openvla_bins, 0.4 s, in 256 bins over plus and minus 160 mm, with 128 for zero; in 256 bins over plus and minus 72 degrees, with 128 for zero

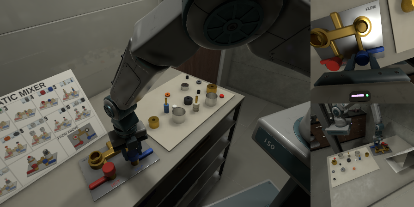R -78 174 622, 7 78 63, 90 -32 29, 38. Base. Camera 571, -8 -78 -62

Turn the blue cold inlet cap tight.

128 128 128 135 193 179 77 128 128 128
